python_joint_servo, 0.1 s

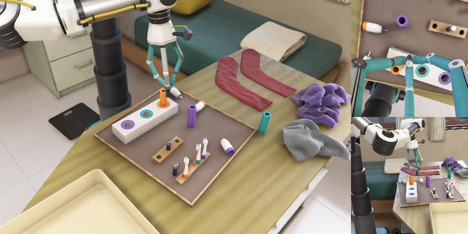R joints 50 36 -67 112 -127 93 -13, 425 -50 164, 14 5 -99, -17 -98 -7, 9, tips 0 -11 198, 10 5 198, -9 5 198. Torso joints 534. Camera 961 -552 690, -52 53 -67, 69 73 4
arm.servo_j([0.881, 0.623, -1.178, 1.957, -2.212, 1.629, -0.229])
arm.gripper.move(0.009)
arm.move_thumb(0.000, -0.011, 0.198)
arm.move_index(0.010, 0.005, 0.198)
arm.move_middle(-0.009, 0.005, 0.198)
torso.move(0.534)

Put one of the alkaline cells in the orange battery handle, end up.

arm.servo_j([0.864, 0.593, -1.193, 2.030, -2.212, 1.680, -0.193])
arm.gripper.move(0.000)
arm.move_thumb(0.000, -0.003, 0.195)
arm.move_index(-0.002, -0.001, 0.193)
arm.move_middle(0.003, -0.001, 0.193)
